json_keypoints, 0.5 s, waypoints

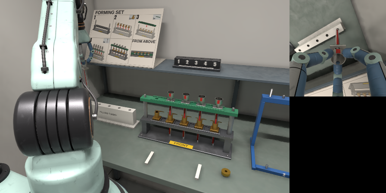R 517 382 313, 1 1 -100, 85 52 1, 21, tips 0 -18 145, 16 9 145, -16 10 146. Base. Camera -235 -282 558, 82 37 -42, 40 -92 -3
{"arm": {"points": [515.6, 380.5, 433.1, 499.1, 371.0, 312.8, 534.1, 392.3, 313.3], "thumb": [0.0, -17.7, 145.1], "index": [16.2, 9.2, 145.3], "middle": [-16.4, 9.7, 145.5]}, "base": [0.0, 0.0, 0.000]}

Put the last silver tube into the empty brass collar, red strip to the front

{"arm": {"points": [508.5, 312.7, 502.0, 499.3, 306.4, 381.8, 520.1, 322.0, 382.2], "thumb": [0.0, 5.8, 131.1], "index": [-14.1, -7.7, 123.0], "middle": [13.9, -8.3, 123.1]}}
